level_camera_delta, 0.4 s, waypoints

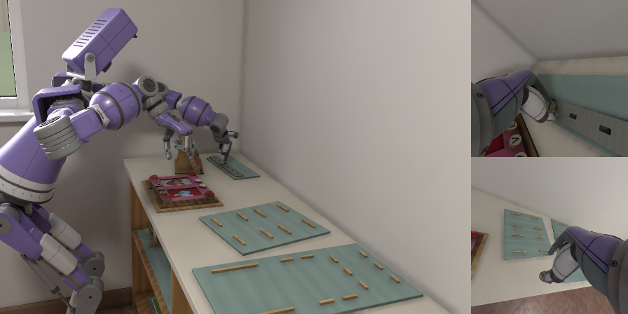R -153 409 1354, 0 100 0, 99 0 -11, 27, tips 15 18 125, 15 76 126, 6 43 74, -10 40 66. L -28 630 2040, -10 99 3, -28 1 -96, 11, tips 15 -27 125, 15 -64 126, 7 -44 71, -10 -40 63. Base. Camera 661, 1 29 96, 100 -4 0

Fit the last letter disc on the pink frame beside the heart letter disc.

R500500500500500500501t500500500i500500500m499500500 L500480497500501500489t501495499i501506499m500500500r500500500 B500500500
